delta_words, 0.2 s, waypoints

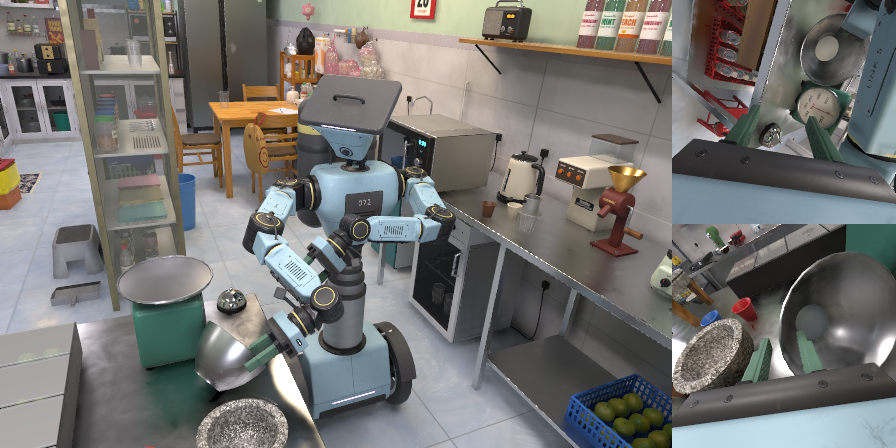R -158 680 793, -79 42 -45, -42 16 89, 35. L -63 655 1074, -66 61 -44, -50 -80 -34, 64. Camera 780, 2 41 91, 100 -4 0

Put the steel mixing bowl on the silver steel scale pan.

R left 3 down 2 near 2 tipaway 0 L right 0
